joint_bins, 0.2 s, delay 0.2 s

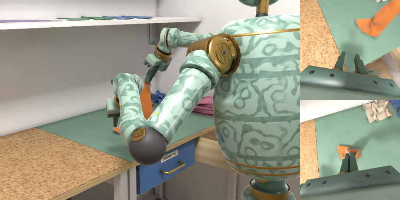R joints 95 4 -82 88 88 -106 105, 559 66 1031, 53 9 -84, 18 -98 0, 2. L joints -9 51 13 138 -151 85 162, 410 311 925, 58 -27 -76, -42 -91 0, 29. Torso joints 307. Base. Camera -598 1001 1312, 75 -61 -24, -63 -78 0

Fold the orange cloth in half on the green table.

121 138 126 136 121 133 125 9 128 128 128 128 128 128 128 67 128 128 128 128
